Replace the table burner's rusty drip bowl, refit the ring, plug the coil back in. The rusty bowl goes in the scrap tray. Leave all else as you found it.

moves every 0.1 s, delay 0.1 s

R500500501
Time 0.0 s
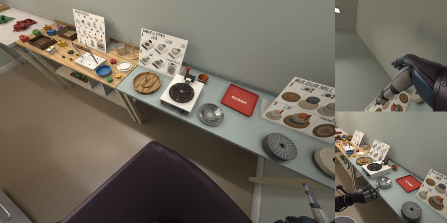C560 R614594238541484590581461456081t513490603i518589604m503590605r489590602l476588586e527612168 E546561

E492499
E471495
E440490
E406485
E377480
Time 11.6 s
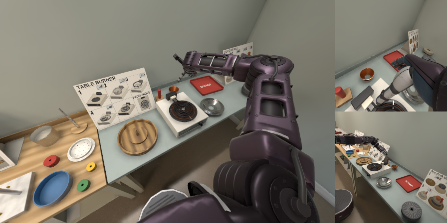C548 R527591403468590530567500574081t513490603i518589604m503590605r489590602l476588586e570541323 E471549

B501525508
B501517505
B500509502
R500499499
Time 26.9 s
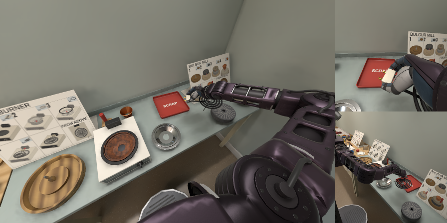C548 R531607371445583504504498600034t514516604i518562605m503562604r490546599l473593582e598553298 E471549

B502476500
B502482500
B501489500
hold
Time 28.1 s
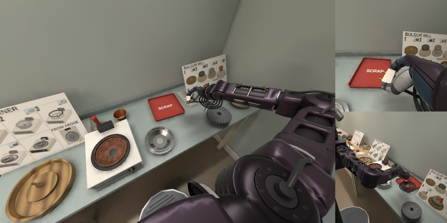C548 R531607368445584500497498600034t514516604i518562605m503562604r490546599l473593582e599553297 E471549

R497499471500482499500
R497498469500480499500
R496499468500479498500
R496501468500479498500
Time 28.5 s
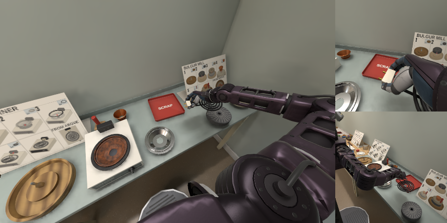C548 R530607357447584487473498596034t514516604i518562605m503562604r490546599l473593582e602553292 E471549

R496504469500479498500
R496507470499479499500
R496511473499478499500
R496516476500478499500
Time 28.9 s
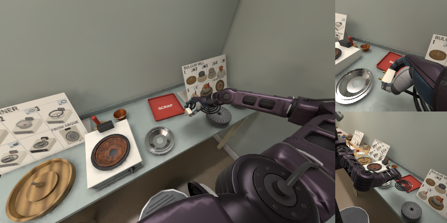C548 R529609346453584473449499586034t514516604i518562605m503562604r490546599l473593582e603553290 E471549

R497523481500479499500
R497532485500479498500
R498543491500479498500
R498551497501480498500
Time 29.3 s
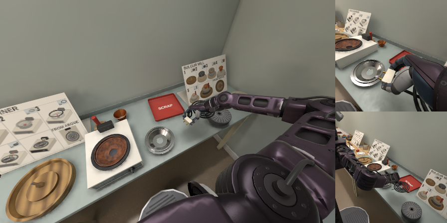C548 R528621339463584461427500569034t514516604i518562605m503562604r490545599l473593582e599554297 E471549

R498553500501483499500
R498549500501486499500
R499538500501492499500
R499527499501496499500e489517509
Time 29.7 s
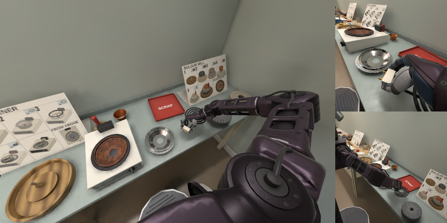C548 R528639339471584454416501554034t514516604i518562605m503562604r490546599l473593582e590559308 E471549

R500514499
hold
hold
R499499499
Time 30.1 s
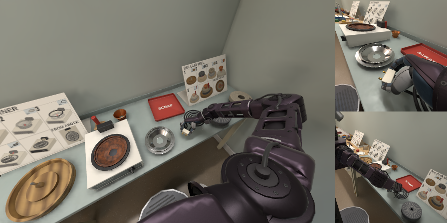C548 R529643339472584454415501553034t514516604i518562605m503562604r490546599l473593582e589562309 E471549

hold
R499499499502500500500
hold
hold
R500499500
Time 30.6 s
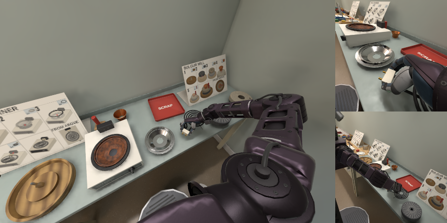C548 R528643339472585455415500553034t514516604i518562605m503562604r490546599l473593582e589562308 E471549

hold
hold
R499505500499499499500
R499511500497498500500
R498517500496497500500
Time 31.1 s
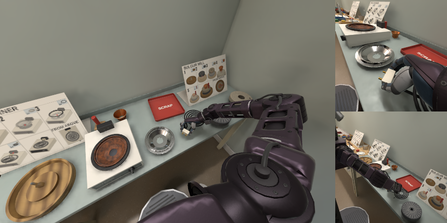C548 R529644339472584454415500553034t514516604i518562605m503562604r490546599l473593582e588564310 E471549

R499518499496497500500e489519506
R499516499497497500500
R500513498
R499509499
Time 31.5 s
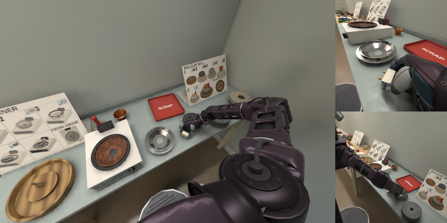C548 R528651339473581448413502549034t514516604i518562605m503562604r490546599l473593582e584570312 E471549

R499507499
R499504500
hold
R500502500500500499500
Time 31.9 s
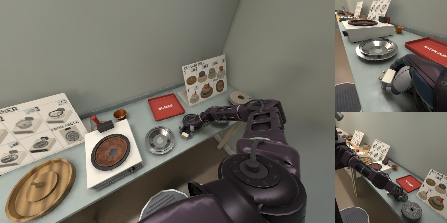C548 R528653339473581448413502549034t514516604i518562605m503562604r490545598l473593582e583571312 E471549

hold
hold
hold
R501501499500500500500t500521495i500489498m500495499r500496498e502504497
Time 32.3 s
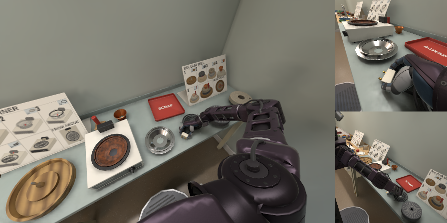C548 R528653339473581448413503549034t514516604i518562605m503562604r490544598l473593582e583571312 E471549

Rt499500500i500499500m500499500r500499500l500501500e502504497
R501500499t500498500i500502500m500502500r500502500
R500500500t500497499i500505500m500504500r500504500
Rt500490499i500511500m500511500r499519502l501498501
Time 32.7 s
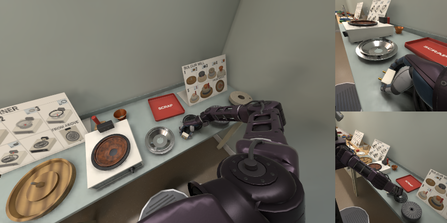C548 R528653339473581448413502549039t514512604i518565605m503564604r490546598l473593582e584572311 E471549

R499499500t499483499i500518500m500519501r499530504l502497502
R499499499t499488500i499511500m500514501r500531503l502496503
Rt499495501m500505501r500529502l502495503
Ri500499500m500498500r500526498l501497502
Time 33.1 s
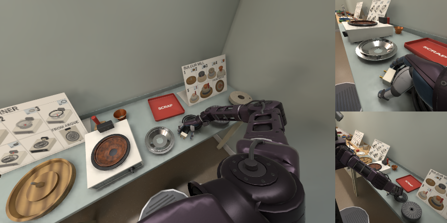C548 R528653339473581448413502549068t513499604i517579605m503580605r491573601l475590585e584571312 E471549

Rt499502500i500499500r499522497
R499500499l501499501
R499492499r498509498e505499496
R499482499r498499501l501497502e509494494
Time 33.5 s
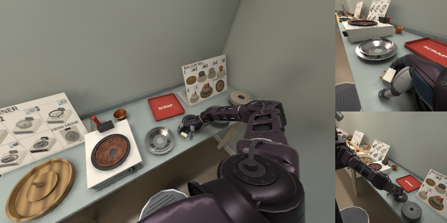C548 R528652339473581448413502549064t513501604i518578605m503578605r490594598l476587586e584571311 E471549

R500470499r499489503l500495502
R500460499500501499500r500486503l500494503
R499451499501503499500r500487503l500494503
R495446498502505498500l500498501
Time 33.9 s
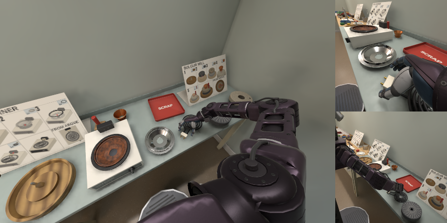C548 R528639339473582449414503550064t512501604i518578605m503578605r489582601l477581589e590564307 E471549

R481451493503508497500l500498501
R465461488503511496500
R451476483504512496500
R444488482504512496500
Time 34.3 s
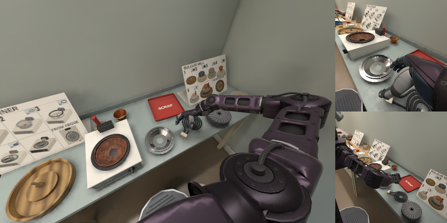C548 R518624336472585456421505561064t512501604i518578605m503578605r489579602l477579590e594557303 E471549

R441495481504512496500
R441498482504511497500
R441499481504511497500
R440499481504511497500
